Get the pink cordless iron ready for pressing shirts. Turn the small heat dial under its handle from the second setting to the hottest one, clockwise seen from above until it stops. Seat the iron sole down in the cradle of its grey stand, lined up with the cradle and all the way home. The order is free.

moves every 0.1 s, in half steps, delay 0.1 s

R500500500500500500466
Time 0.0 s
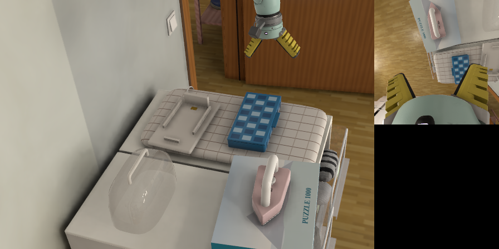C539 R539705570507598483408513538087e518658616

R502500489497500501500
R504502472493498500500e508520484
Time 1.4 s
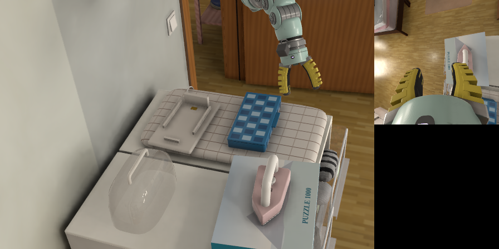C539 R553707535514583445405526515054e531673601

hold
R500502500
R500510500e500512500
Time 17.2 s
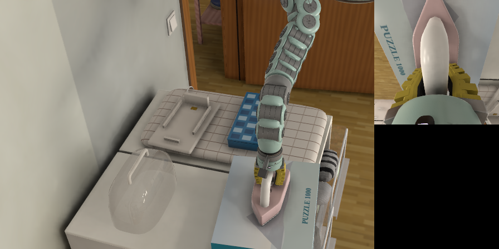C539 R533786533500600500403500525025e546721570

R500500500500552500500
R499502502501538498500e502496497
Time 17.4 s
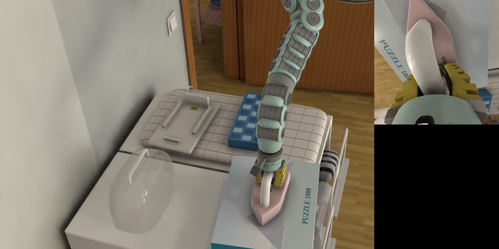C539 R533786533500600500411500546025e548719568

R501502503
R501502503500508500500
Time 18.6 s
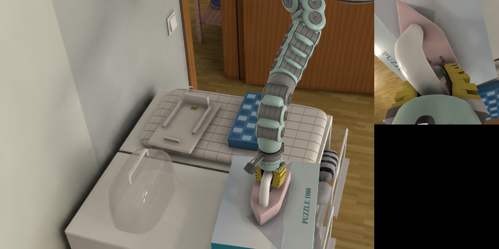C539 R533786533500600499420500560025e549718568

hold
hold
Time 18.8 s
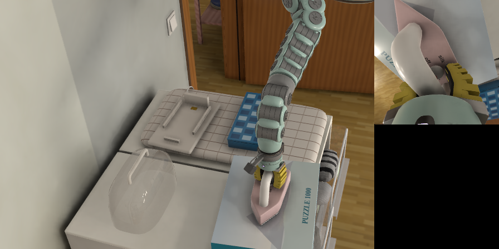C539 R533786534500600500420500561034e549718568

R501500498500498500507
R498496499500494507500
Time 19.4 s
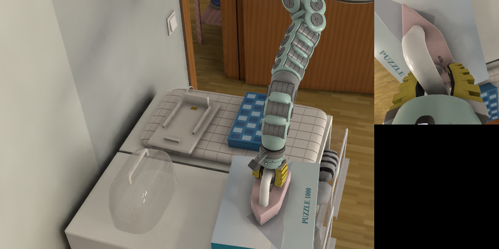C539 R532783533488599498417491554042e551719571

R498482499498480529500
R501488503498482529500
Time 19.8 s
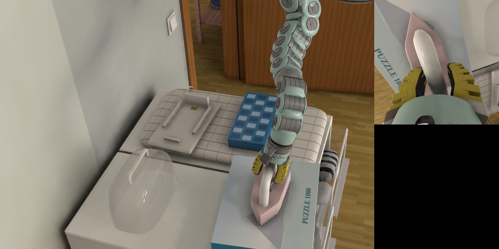C539 R532780533468595493413474543042e550723576

R501490503497480531500
R501490503497482527500
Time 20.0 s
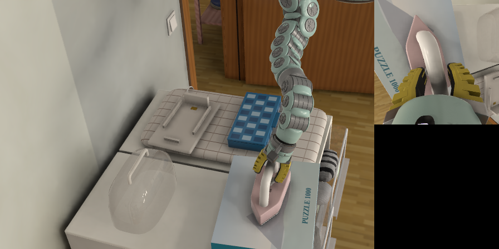C539 R532779533459590489414465537042e551724579

R501492503498486522500
R500494500497492515500
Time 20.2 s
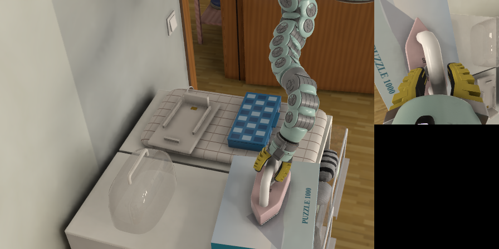C539 R532778533451586486415457532042e552725581

hold
hold
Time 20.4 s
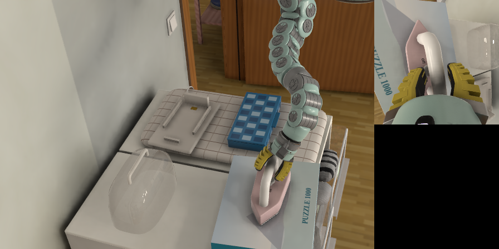C539 R532777533447583484417454531042e552726582

R500500500500500500460
R500500500500500500460
R500500500500500500460
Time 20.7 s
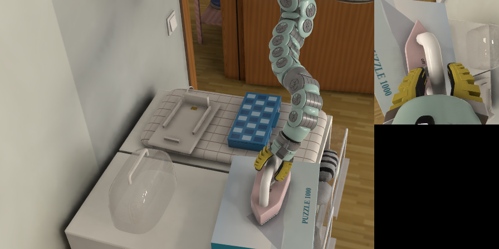C539 R532777533447583484417454531042e552726582

hold
R500500500501500498460
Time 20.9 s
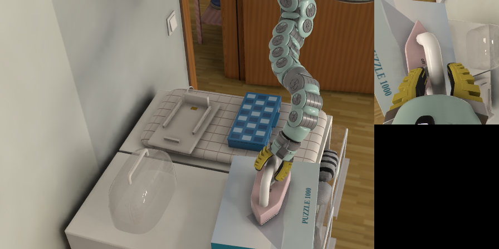C539 R532777533447583484417454531040e552726582

hold
hold
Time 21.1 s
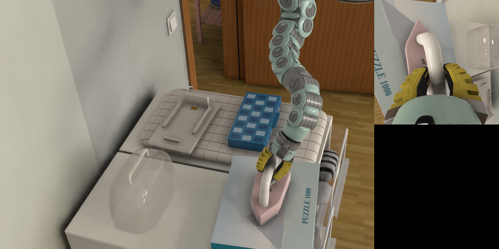C539 R532777533448584484417454531024e552726582

hold
hold
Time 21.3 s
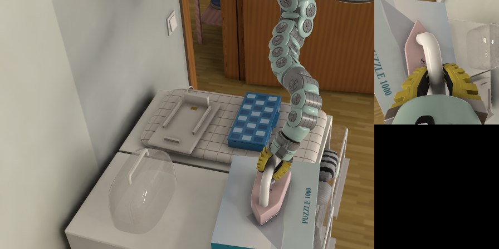C539 R532777533448584484417454531022e552726581

hold
R500482500
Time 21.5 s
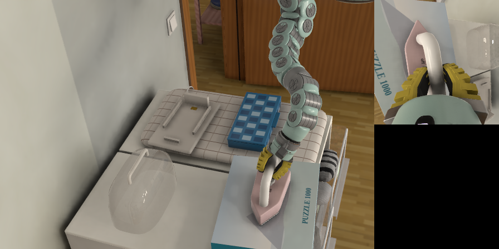C539 R532777533448584484417454531022e552726582

R496462502
R475446513499498502500
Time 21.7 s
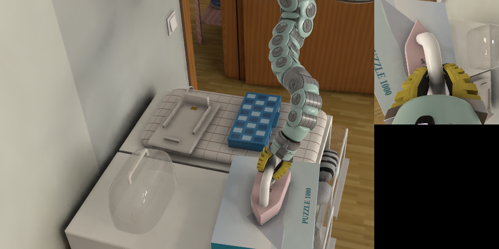C539 R532777534448584484416454530021e552726582

R454446527498496503500e438482534
R431460551498494503500
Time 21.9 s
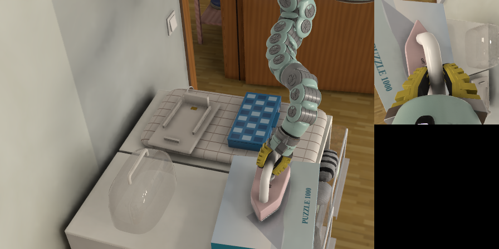C539 R531772535449584484416454530021e549723582

R421478563497494501500e417500573
R412490574499494502500e426510585
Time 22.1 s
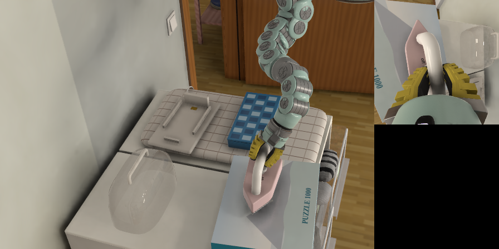C539 R525768540448584483416454528021e541722588

R410496577499494502500e439520591
R411494578499494502500e451518597
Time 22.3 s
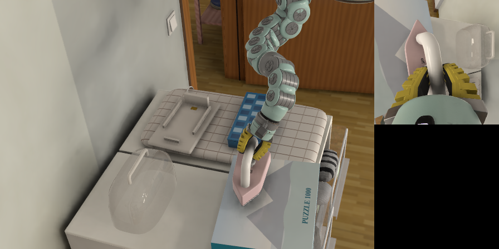C539 R517768547449584482415454526021e533723596

R415496588e461514601
R422498595499498502500e473512604
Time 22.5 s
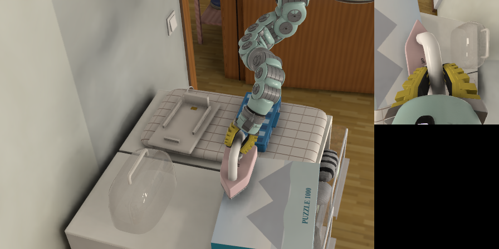C539 R508768555449584480415454524021e528725606

R430500598e486512603
R438504603e499512604
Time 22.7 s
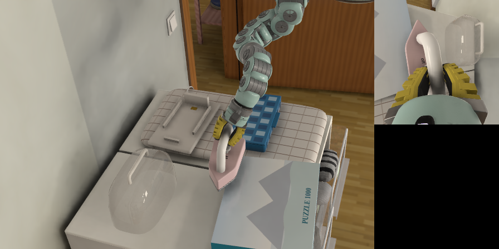C539 R500769565449584480415454523021e525726616

R446506610e510510602
R452506612500502500500e521508600
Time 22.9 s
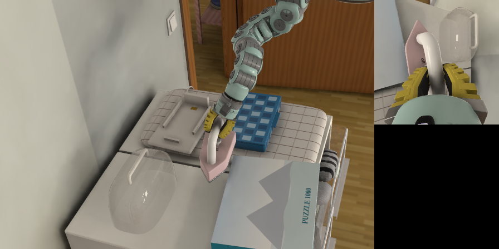C539 R494770575449584480414453523021e525728627

R458506613500504500500e532510590
R459508614500506500500e536510580
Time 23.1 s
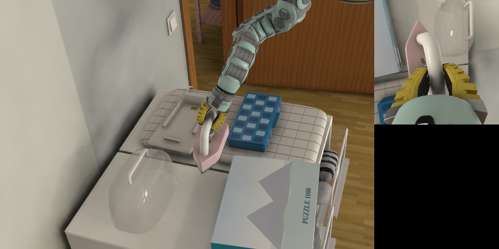C539 R490771587449584479414454523021e527728637

R458506616499508502500e539508573
R458504616499508502500e534504565
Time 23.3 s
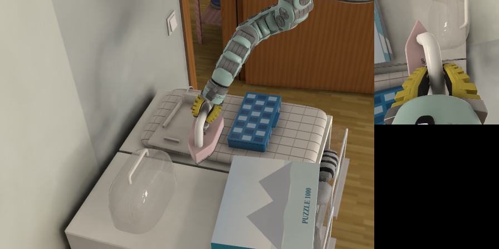C539 R486772598449584480415454524021e531730645

R460504617502510501500e531502556
R463502616502510501500e525500550
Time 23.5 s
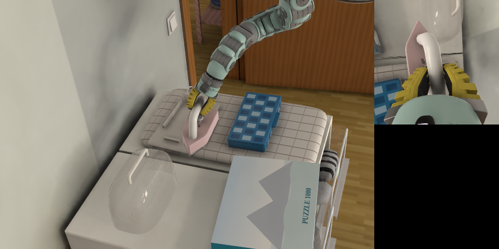C539 R482773610448584481415454527022e534730652

R464500615501512503500e522504540
R464500615499512502500e516504539
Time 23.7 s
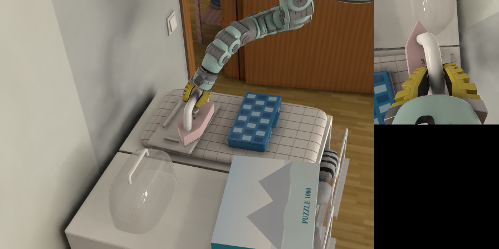C539 R479774622448584483416454529022e537730657

R467502614500514500500e505498537
R471498596502510501500e499496531
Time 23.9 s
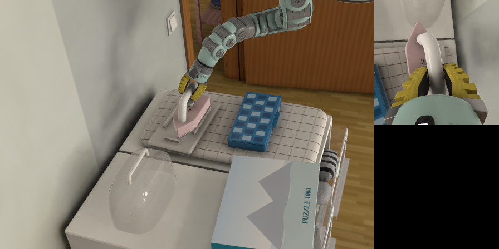C539 R475775634447584485418454533022e539731661

R479496572502508501500e499504516
R487494539
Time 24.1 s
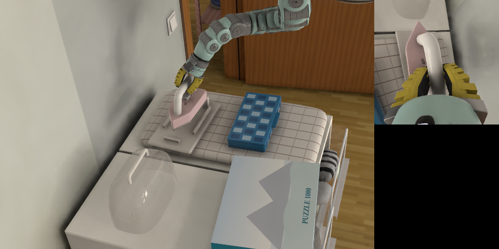C539 R472775644447584488419454536022e539731664

R493494515500504500500
hold
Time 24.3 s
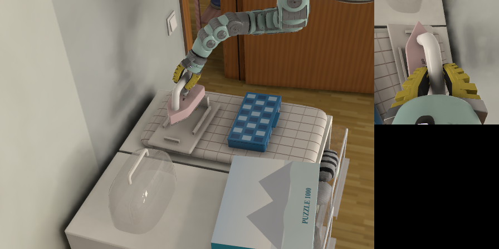C539 R471775649447584489420454537021e539732665

hold
hold
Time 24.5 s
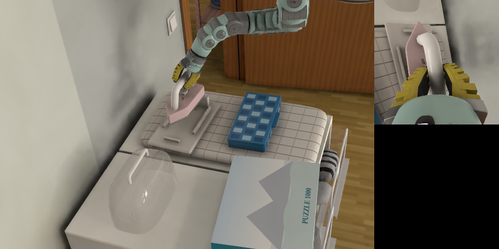C539 R471775649447584490420454538021e539732665

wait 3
R497494498
hold
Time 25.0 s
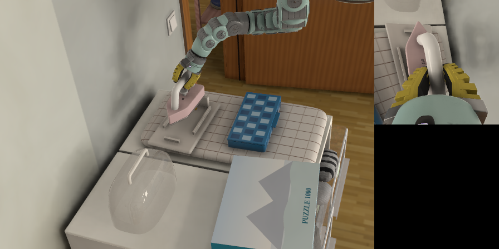C539 R471775649447584489420454538021e539732665

hold
R499492502
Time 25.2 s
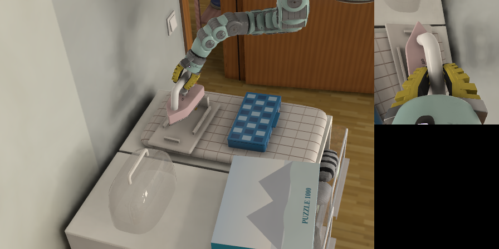C539 R471776649447584489420454538021e538732665

hold
R499494502499498502500
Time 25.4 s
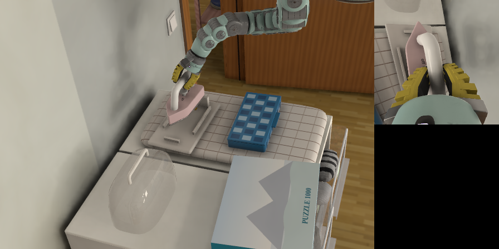C539 R471775649447584489420454538021e538732665

R503508499497498501500
R507524500496498500500
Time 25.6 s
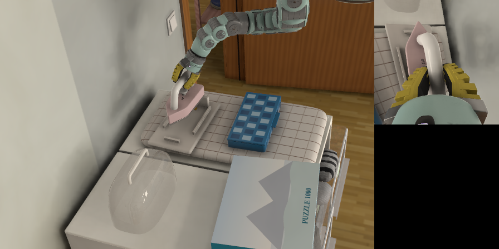C539 R470775649446584489420454538021e538731665

R506540499
R503550499
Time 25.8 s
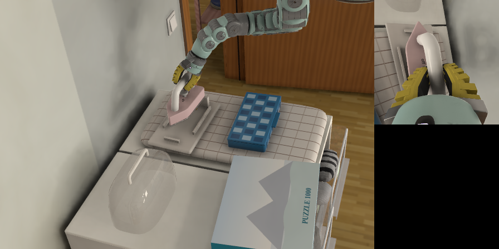C539 R471778649447584487419454538022e539733665

R499546502
R500534500
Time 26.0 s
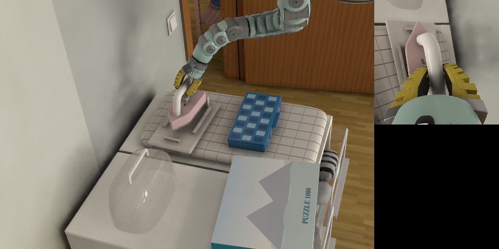C539 R471784649447584487419455538022e539735664

R500522500
R498514499
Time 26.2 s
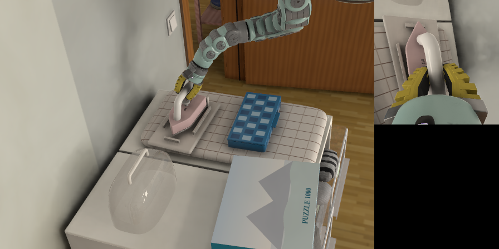C539 R472788649447584487419455538022e539737663

R500506500500498500500
hold
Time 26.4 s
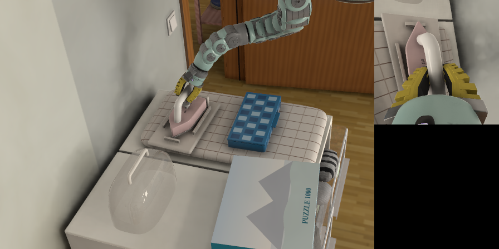C539 R471790649447584487419454537022e539738662

hold
hold
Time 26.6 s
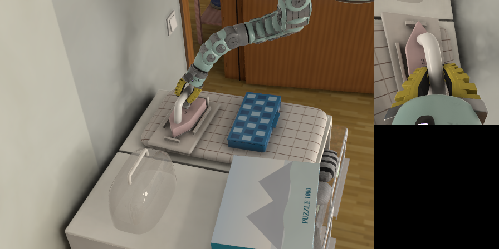C539 R472791649447584487419454537022e539738663

hold
hold
R499496502
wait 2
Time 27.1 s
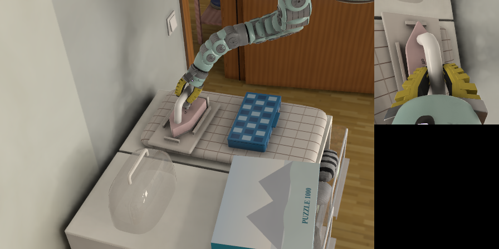C539 R472791649447584487419454537022e539738663

R499500502500500500517
hold
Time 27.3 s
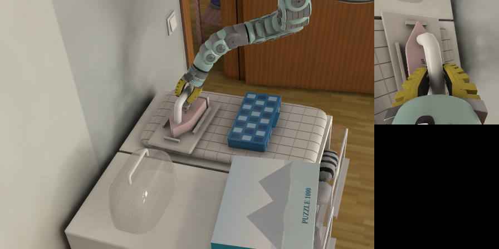C539 R472791649447584486419455537022e539738663

hold
hold
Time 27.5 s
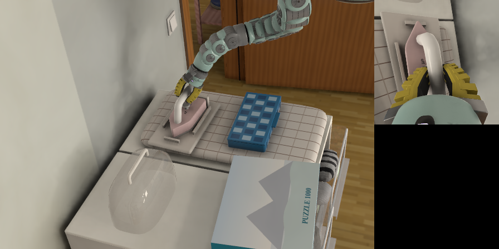C539 R471791649447584486419455537022e539738663

hold
hold
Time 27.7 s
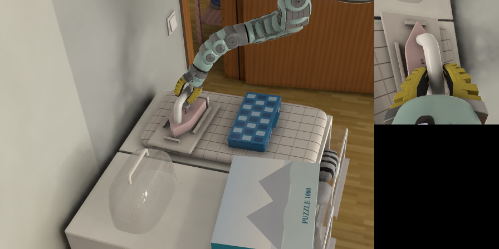C539 R471791649447584486419454537031e539738663

R502500501500500500540
R506490502500500500540
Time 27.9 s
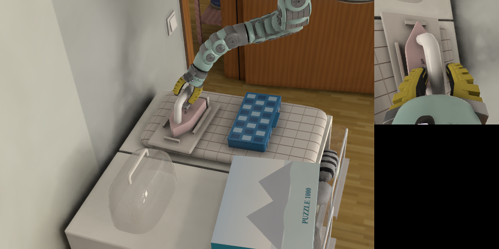C539 R471791649447584486419454537038e539738663

R514478504500500500540e517492506
R520462506501502498532
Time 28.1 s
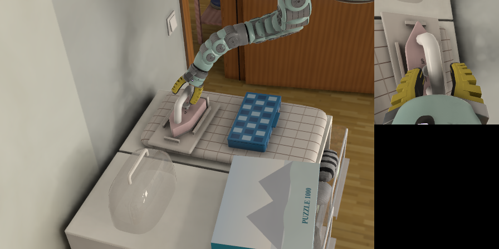C539 R472790650447584486419454537055e540738663

R521448504
R518434505502502497500
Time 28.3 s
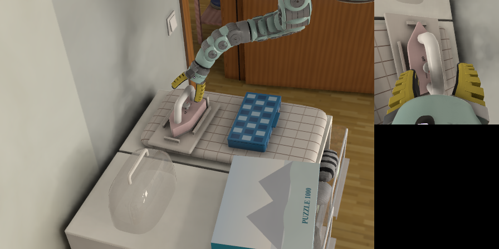C539 R474787650447584487419455537071e542737664

R519424503502502494500
R515428503502502494500e503466514
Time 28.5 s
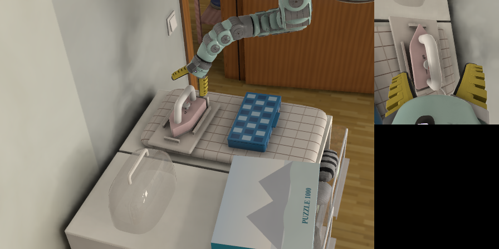C539 R476780651448584488419455537084e543733666

R512444503502502494500
R505466503
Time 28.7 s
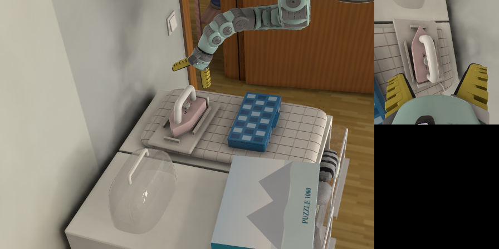C539 R478773651449585489418456538087e544729668

hold
R500498500
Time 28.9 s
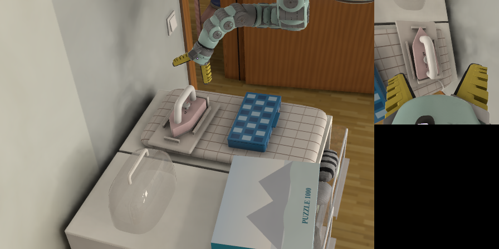C539 R478769651450586490418457538087e544727668

hold
hold
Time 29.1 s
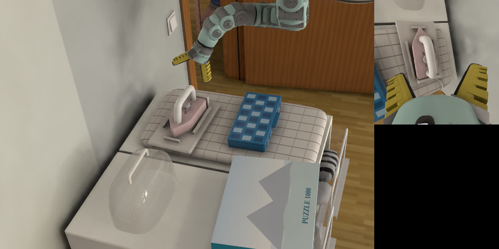C539 R478768651450586490418457538087e544727668

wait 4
R503500499
hold
R500500500
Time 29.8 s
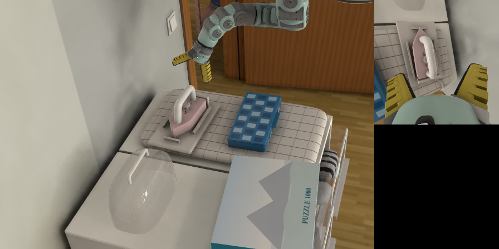C539 R479768651450586490418457538087e544727668

hold
hold
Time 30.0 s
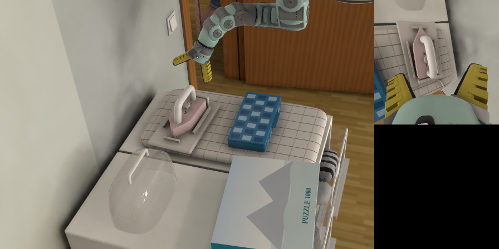C539 R479768651450586490418457538087e544727668

hold
hold
